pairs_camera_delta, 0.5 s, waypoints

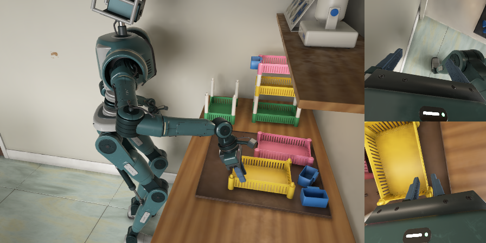R 218 194 1026, 42 83 36, -23 48 -84, 30. L -134 56 1914, 37 85 38, -11 45 -89, 110. Base. Camera 1554, -2 -87 -50

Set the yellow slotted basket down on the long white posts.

R: position x=+20 y=+37 z=+17 rotation rx=+0.0 ry=+0.0 rz=-0.1 | base forward=+0 left=+0 turn_left=+0.0
